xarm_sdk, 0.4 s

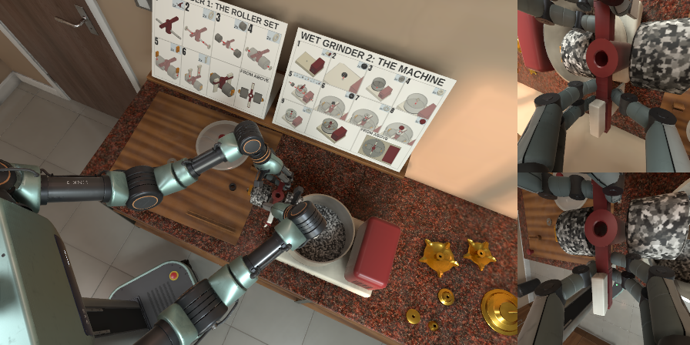R 632 -11 317, -10 46 -88, 63 -66 -41, 10, tips 0 -14 145, 12 15 146, -12 11 146. L 700 51 320, 27 -39 -88, -56 68 -47, 13, tips 0 17 145, 12 -14 146, -12 -13 146. Base. Camera 456 -235 1300, 19 33 -92, 88 -48 0
right.set_servo_cartesian([632.4, -11.0, 317.3, -154.9, -13.2, 37.7])
right.set_gripper_position(68)
right.move_thumb(0.0, -13.9, 145.3)
right.move_index(11.5, 15.2, 145.5)
right.move_middle(-11.5, 11.3, 146.4)
left.set_servo_cartesian([699.6, 51.2, 320.2, -151.7, -1.8, -141.8])
left.set_gripper_position(89)
left.move_thumb(0.0, 16.5, 144.6)
left.move_index(11.5, -14.0, 146.1)
left.move_middle(-11.5, -13.4, 146.2)
base.move(0.0, 0.0, 0.0)

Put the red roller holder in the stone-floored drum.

right.set_servo_cartesian([632.1, -11.0, 320.1, -154.9, -13.3, 37.9])
right.set_gripper_position(0)
right.move_thumb(0.0, 5.4, 136.0)
right.move_index(11.5, -5.2, 136.1)
right.move_middle(-11.5, 0.0, 142.1)
left.set_servo_cartesian([698.7, 51.7, 322.9, -151.6, -1.8, -142.0])
left.set_gripper_position(0)
left.move_thumb(0.0, -3.9, 134.5)
left.move_index(11.5, 1.2, 139.9)
left.move_middle(-11.5, 0.1, 141.0)
base.move(19.3, -21.8, -0.8)
